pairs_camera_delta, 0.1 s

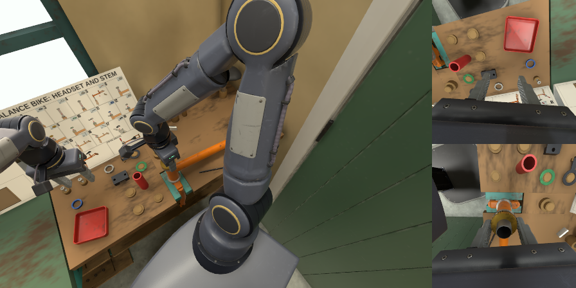R -153 57 657, 0 55 83, -65 -64 42, 46. L -391 104 592, 0 55 84, -96 24 -16, 52. Base. Camera 1513, 0 -55 -83

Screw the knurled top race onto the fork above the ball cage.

R: position x=+0 y=-1 z=+0 rotation rx=-0.1 ry=+13.0 rz=+19.6 grip=+15 | L: position x=+0 y=+0 z=+0 | base forward=+0 left=+0 turn_left=+0.0
